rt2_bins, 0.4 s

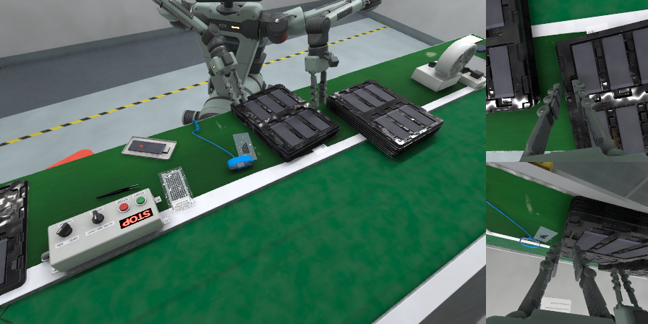R 412 153 83, 47 59 -66, -79 62 0, 23. L 331 436 85, 21 27 -94, 79 -62 0, 24. Camera 1167 370 631, -63 -16 -76, -28 96 2

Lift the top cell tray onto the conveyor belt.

0 128 127 128 130 127 128 204 128 128 128 128 128 128 202
